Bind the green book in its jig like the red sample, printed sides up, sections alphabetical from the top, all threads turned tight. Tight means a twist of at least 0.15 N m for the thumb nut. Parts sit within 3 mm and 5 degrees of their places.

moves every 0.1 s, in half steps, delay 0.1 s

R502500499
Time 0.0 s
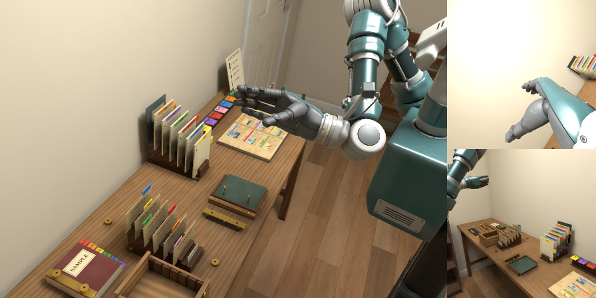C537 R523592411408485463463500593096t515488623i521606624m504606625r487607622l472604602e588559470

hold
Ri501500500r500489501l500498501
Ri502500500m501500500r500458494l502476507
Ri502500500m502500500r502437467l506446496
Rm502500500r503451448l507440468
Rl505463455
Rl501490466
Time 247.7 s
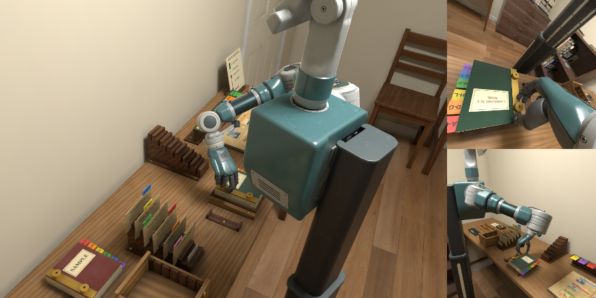C537 R521719494499600500558501419028t514525624i524568625m506569626r490541566l479539560e571640538

R499496498501394497500
R499496498501390497500
R501498497501390497500
R501500497500390500500e443480484
R501500497500392500500t501503500i500497500m500496499
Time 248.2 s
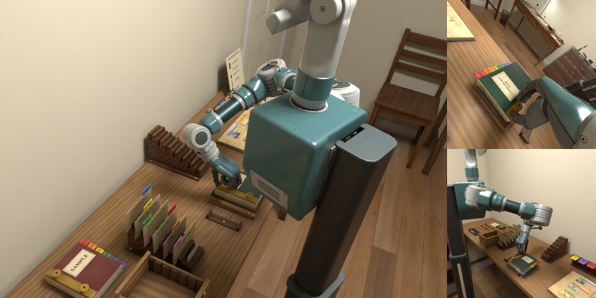C537 R520718494499600500600501492028t514525624i524568625m506569626r490541566l479539560e553638534

R499500498502402499500t501505500i500495500m500494499
R498500496502418499500t500505500i500495500
R501500497502442499500t500504500i500494500m500495500
R501500497500464500500t500504500i500494500m500496500
R501502497500484500500t500499500i500494500m501501500
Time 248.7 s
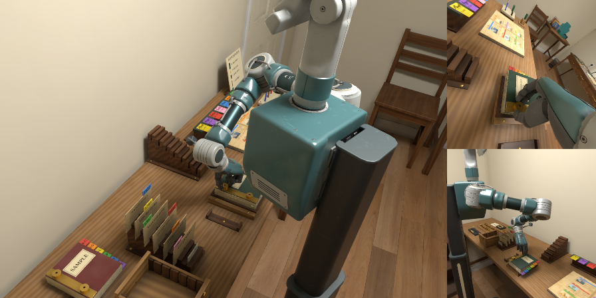C537 R521719494499600500570501571017t515530624i524563626m506563625r490541566l479539560e543633531

R498502496500494500500t500502500i500498500m501500500
Rt500507498i499497499m500497499r500500499l500501499
R500500496t501513496i498495497m499494498r500500497l501500497
Rt500511497l501500497
R501498497500508500500t501514496i499492497m500493497r500500497l501500497
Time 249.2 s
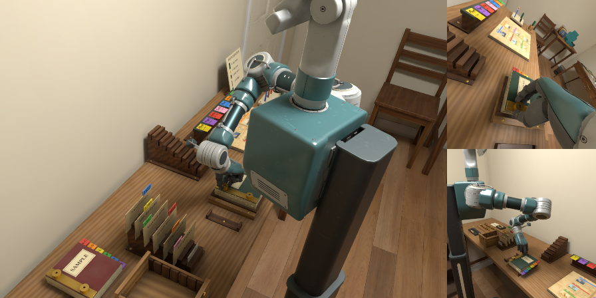C537 R521719494499600500564501577014t516532624i524560626m506562625r490541565l479539559e543632531

R501498497500518500500t501516495i499490497m500492497r500500497l501500497
R503498497500532500500t501517494r500500497
R503498497500544500500m499491496r500500497l500500498
R503498497500554500500t502518494i498491497m499490496r500500497l500500498
R502498495500558500500t503521492i498490496m500489495l500500498
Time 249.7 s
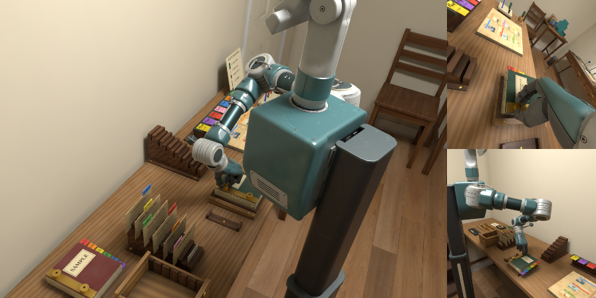C537 R521719494499600500578501563013t514532624i524559625m506562625r490540560l479539555e545634532

R502498495500560500500t505523491i497490496m500488494r500501498l500501498
R503498497500562500500t506522492m500488495
R502498495500562500500
R504498494500562500500t509522492r499501499l500501499
R503498492500560500500e531504510
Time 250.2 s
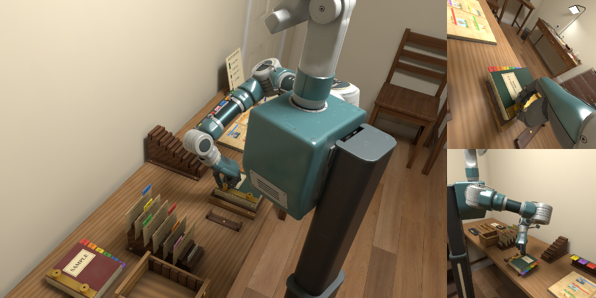C537 R521719494499600500598501521011t511533623i524558625m507562625r491541557l479540552e551638533

R501498493498562501500
R501498493498560501500t510523491r500502499l500501499
R501498493498556501500
R501498493500548500500t511523491i498490496m499487494
R501498493500536500500
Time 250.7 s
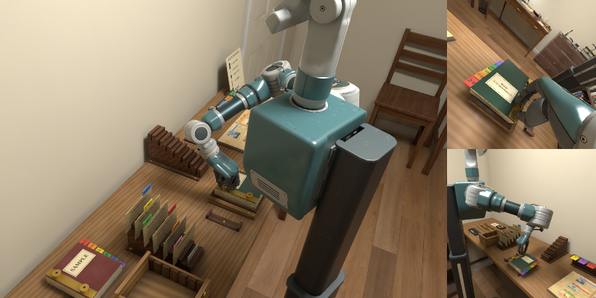C537 R521719494499600500594501466011t511533624i524558625m507561625r490543556l478542551e559639536

R501498493500524500500
hold
Rt512523491
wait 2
Rt507512496i498495498m499494497
Rt499500500i500499500m500499500
Rt500499500i500501500m500501500
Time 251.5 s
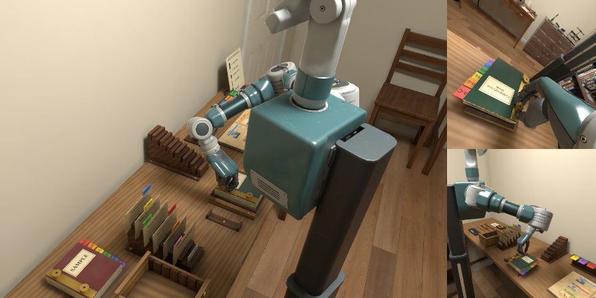C537 R521719494500600500587500450011t511533624i525557625m507561625r490543556l478542551e562640536

R499498494501502502500t500499500i500502500m500502500
Rt501499500i500502500m500503500
Rt501499500i500502500m500503500
Rt502495500i500508500m500505500r500498504l500499503
Rt503495500i499509500r500499503
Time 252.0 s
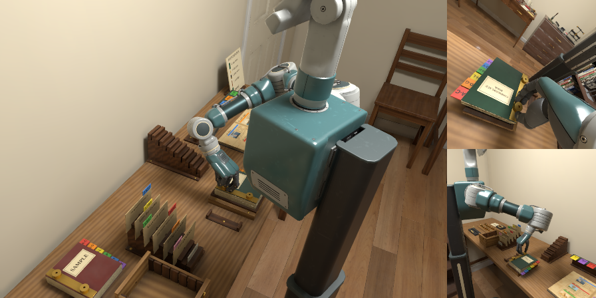C537 R521719493499600501586501450018t511529624i525561625m507564625r490543556l478542551e563640536

Rt503497500i499506500m500503500r500498507l501498506
Ri499501500r500499504l501499503
Rr500500504
Rr500500502l500500502
Rr500500502
Rr500500502
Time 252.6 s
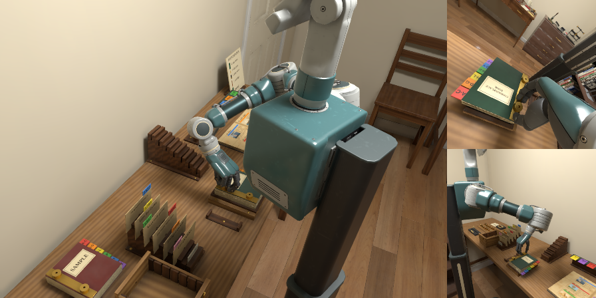C537 R521719494499600501586501450028t515525624i524568625m507568625r490541563l479540556e563640536

Rr500500502l500500502
Rr500499501
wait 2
R501488497t500498500i500503500m500503500
R500474500t500497500i500504500m500504500
R501456506502506504500t500491500i500509500m500509500e516470512
R505446515503512507500t501487500i500513500m500513500
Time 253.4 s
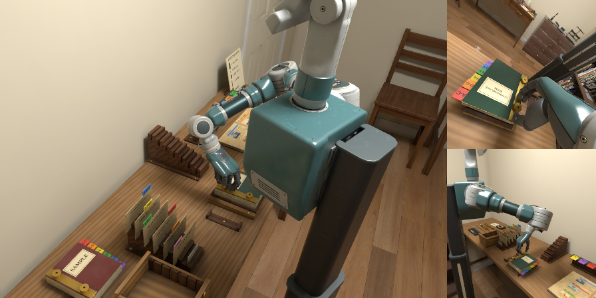C537 R521716494499600501586501450032t514523624i524570625m507571625r490540566l478540559e563639537

R508438529508522514500t501488500i500511500m500511500
R510436537512528517500t500493500
R510434542513530519500
R510436542513530519500
R508436542513530519500
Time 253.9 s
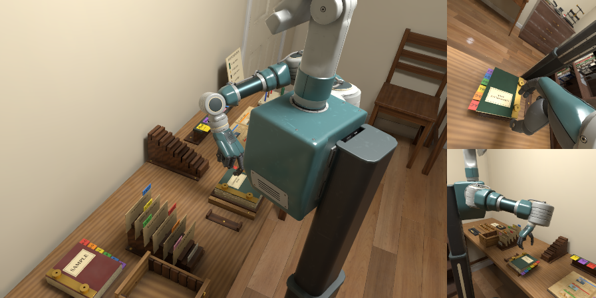C537 R522703501490599508577513437059t515510624i524583625m507584625r490540566l478540559e577629541

R508436542513530519500
R508436542513530519500e575462497
R509440540513528519500e569464493
R507452530508522514500
R504468520506516508500
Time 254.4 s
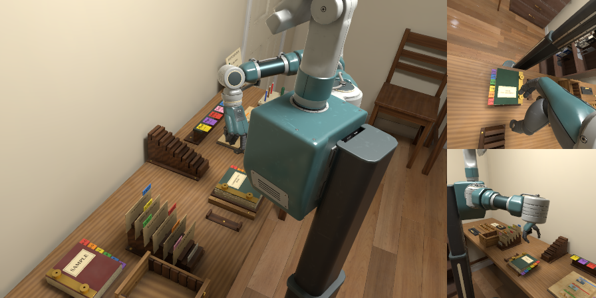C537 R524687513477595522554531422059t515509624i524584625m507584625r490540566l478540559e595620541

R501484508504508505500
hold
hold
R499500498
hold
hold
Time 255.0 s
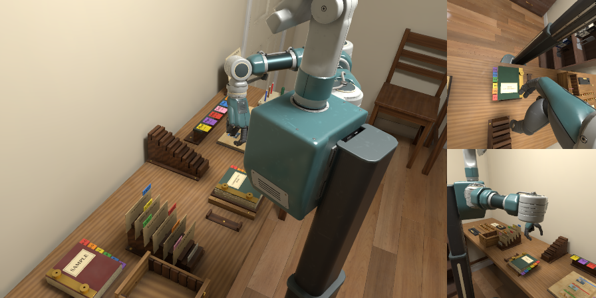C537 R525681517474592528544538419059t515509624i524584625m507584625r490540566l478540559e600618540

hold
R501502493501490497500
R504506489501480493500
R505510487503462488500
R506514484506448484500
R507516482507440482500
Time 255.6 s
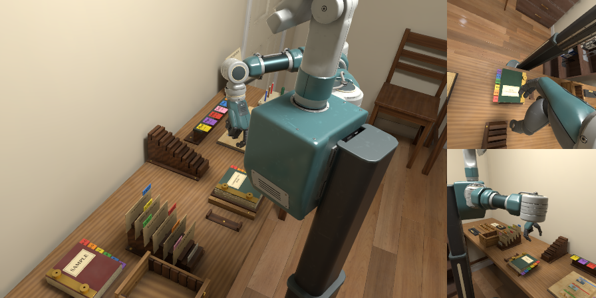C537 R525682516474593525561536429059t515509624i524584625m507584625r490540566l478540559e596618541

R510516478506438480500
R509514481506438480500e450500505
R509516481507438482500e449496503
R508516479507438482500
R509518476507438482500
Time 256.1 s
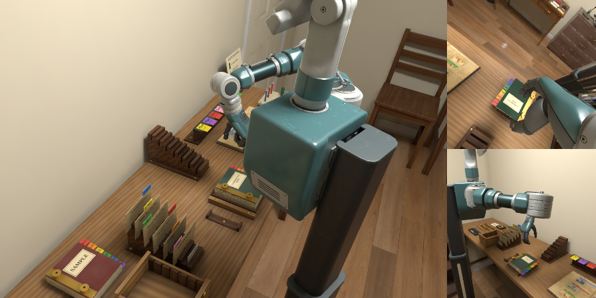C537 R528687511478596518593526474059t515509624i524584625m507584625r490540566l478540559e583619542

R511524471505438481500e442492497
R515532465503438481500e442486497
R520538456501438482500e431478493
R525546447499438483500e432500491
R528554440496438482500e430526485
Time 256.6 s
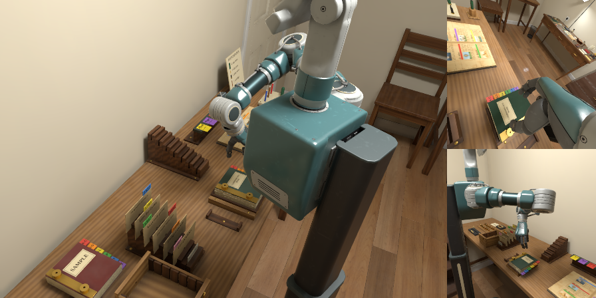C537 R531694504485598511597512522059t515509624i524584625m507584625r490540566l478540559e568617541

R532562433494438481500e432552480
R533564431492438482500e429556472
R531564432493442484500
R523556448495458489500
R513542470498476495500
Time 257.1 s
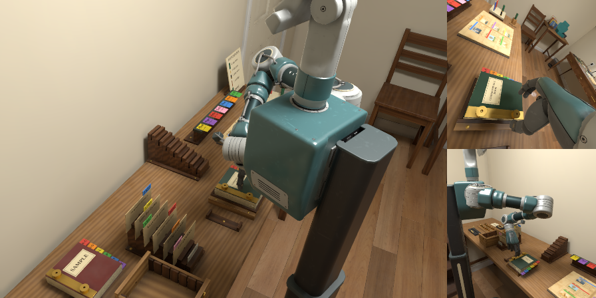C537 R540711486498600501569501572059t515509624i524584625m507584625r490540566l478540559e549628535

R506522489
R502508495
hold
hold
hold
hold
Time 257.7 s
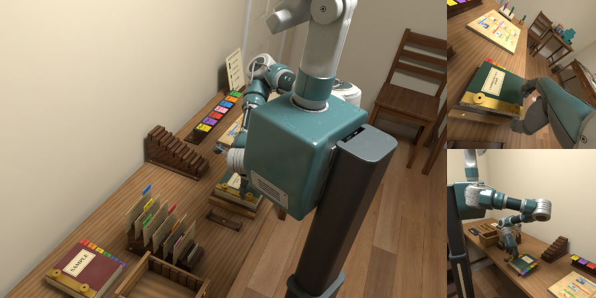C537 R541715484499600500565501576059t515509624i524584625m507584625r490540566l478540559e545634532

R501504497
R501510497
R501516497499500498500
R498516496t500504500i500497500m500497500
R499514498t500506500i500494500m500495500
R501510497t500506500m500495500
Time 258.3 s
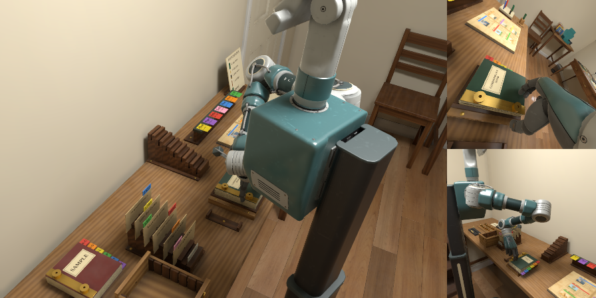C537 R541718484500600499565501576058t515510624i524583625m507583625r490540566l478540559e545635531

Rt500505500i500495500m500495500
Rt500504500i500495500m500495500
Rt500504500m500495500
Rt500503500i500495500m500495500
Rt500504500i500496500m500495500
